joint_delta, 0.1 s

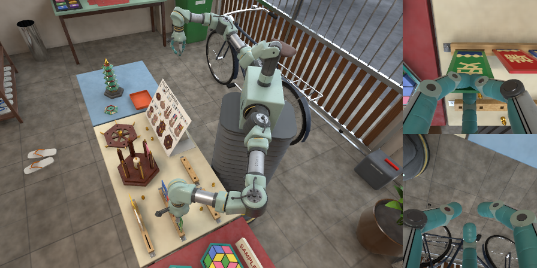R joints 119 53 -110 73 -117 122 -139, 531 -429 376, 0 0 -100, 44 -90 0, 24, tips 0 -20 147, 17 10 147, -17 10 147. L joints 105 93 -115 102 -122 97 -43, 333 568 163, 1 0 -100, 92 -40 1, 0, tips 0 6 145, 5 -2 145, -9 -6 146. Torso joints 391. Base. Camera 242 993 1241, 4 -65 -76, -99 -14 7

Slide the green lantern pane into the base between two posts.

R500500500500500500500501t500500500i500500500m500500500 L532506581507448654511529t500477484i472516474m530518474 B500500500
